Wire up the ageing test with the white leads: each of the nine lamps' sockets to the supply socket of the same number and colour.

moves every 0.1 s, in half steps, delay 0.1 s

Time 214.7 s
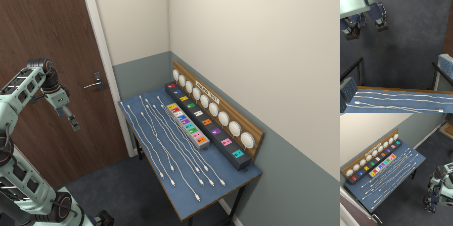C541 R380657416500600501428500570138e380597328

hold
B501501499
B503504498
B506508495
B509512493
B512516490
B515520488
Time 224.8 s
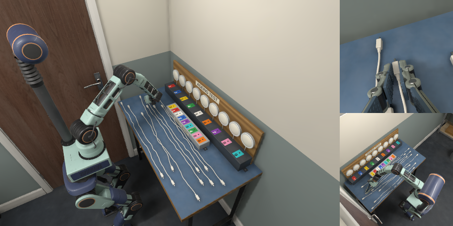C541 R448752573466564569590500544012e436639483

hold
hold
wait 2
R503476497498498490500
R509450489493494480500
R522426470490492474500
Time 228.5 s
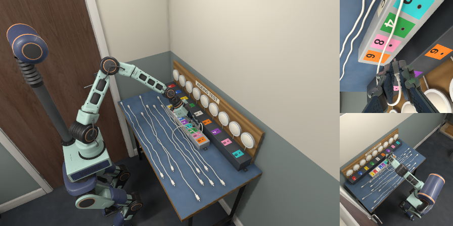C541 R535727469560578481533498595011e421623480

hold
R499502502500500500500
hold
R500502500
R501504498
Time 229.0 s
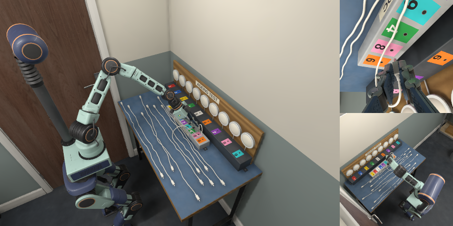C541 R535729469561577480531500595011e421625482

R499510497
R499512497
R501512498
R501510498
R501510498
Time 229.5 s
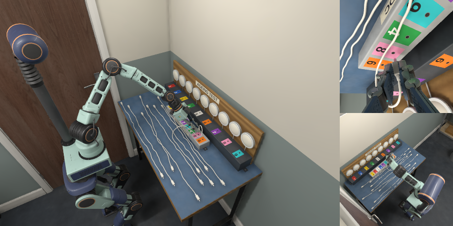C541 R535732469561577480532500595011e422626483

R500512500
R500512500
R500512500
R500510500
R500510500
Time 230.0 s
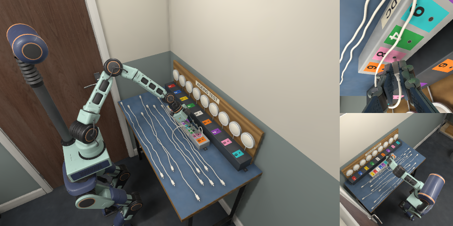C541 R535734469561577480532500595011e423628484

R500512500
R498514499
R500516500
R500518500
R497520501
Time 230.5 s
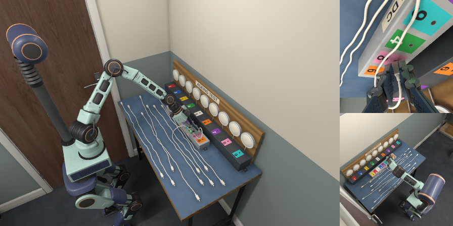C541 R535737469561576480531500595011e423629485

R497520501
R497522501
R497526501
R497532501
R496536500
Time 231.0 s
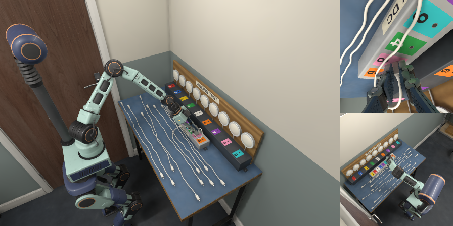C541 R535737469562576480531500595011e423631486

R502504501501500503500
R502504501500500504500
hold
hold
hold
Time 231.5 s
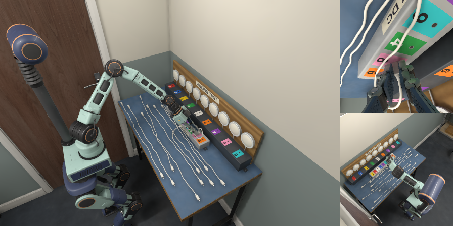C541 R535737469562576480532500595011e423630486

hold
R500500500501500503500
R498498499
hold
hold
R500500500
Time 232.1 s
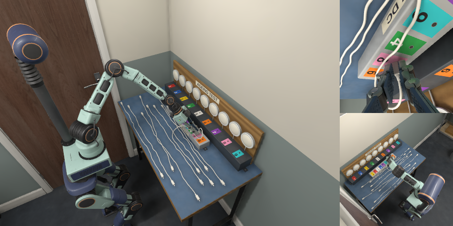C541 R535737469561577480531499595011e424629485

hold
hold
hold
R500500500500500500513
hold
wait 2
